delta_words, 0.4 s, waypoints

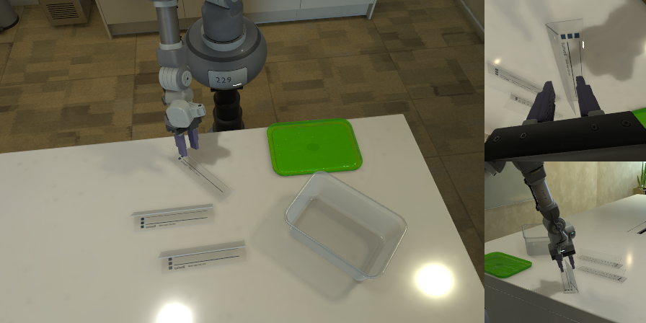R -164 905 626, 7 91 -40, 65 26 71, 36. Camera 993, 0 84 54, 100 0 0

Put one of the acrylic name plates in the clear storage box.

R right 1 down 17 near 5 tipaway 0
